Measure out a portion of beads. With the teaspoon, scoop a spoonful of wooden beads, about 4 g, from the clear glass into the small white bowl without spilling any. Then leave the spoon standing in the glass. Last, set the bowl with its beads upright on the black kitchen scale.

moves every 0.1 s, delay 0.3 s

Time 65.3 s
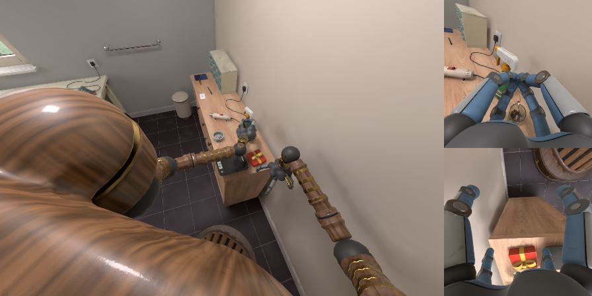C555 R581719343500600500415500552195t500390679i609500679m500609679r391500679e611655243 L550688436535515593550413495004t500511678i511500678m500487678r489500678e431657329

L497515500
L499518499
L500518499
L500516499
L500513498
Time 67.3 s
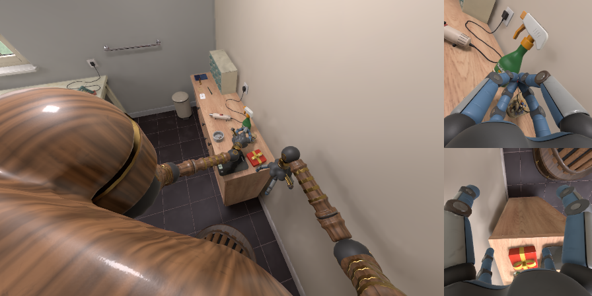C555 R581719343500600500415500552195t500390679i609500679m500609679r391500679e611655243 L544712438540515590516402509004t500511678i511500678m500488678r489500678e435661323

L491501502495501487500
L490502503495502486500
L490504504496502485500
L490505504497503484500
L491504503498503485500
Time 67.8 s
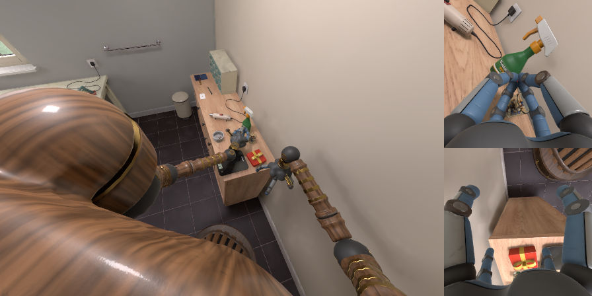C555 R581719343500600500415500552195t500390679i609500679m500609679r391500679e611655243 L541714440545513588493402518004t500511678i511500678m500487678r489500678e432661321

L490504503498502486500
L491504503497501487500
L491504503495500488500
L493504502491499490500
L494504500488497492500
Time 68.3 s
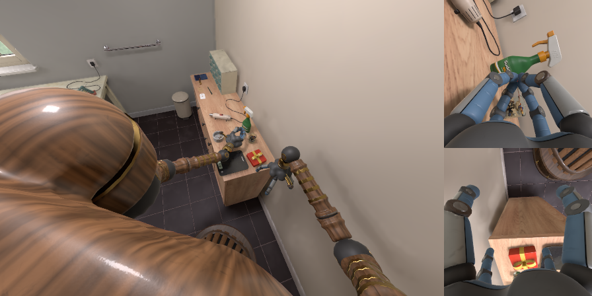C555 R581719343500600500415500552195t500390679i609500679m500609679r391500679e611655243 L536717442551505586467409524004t500511678i511500678m500487678r489500678e430658327

L496503499486496494500
L497503499484496496500
L498503499484498496500e502509482
L499502499486499496500
L500502498487499496500
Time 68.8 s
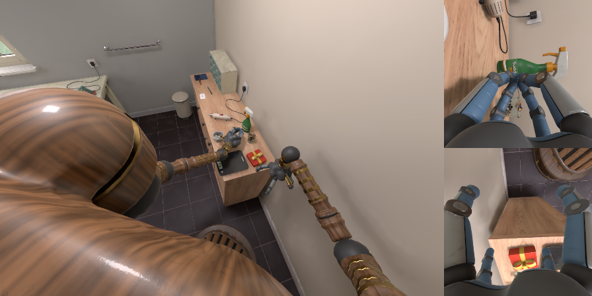C555 R581719343500600500415500552195t500390679i609500679m500609679r391500679e611655243 L533720443547518586453422542004t500511678i511500678m500487678r489500678e428660322

L500504498487499495500t501489493m497515491r517498490
L500504499490499493500
L501503500496500491500
L501502499501500492500
L500499499505500495500
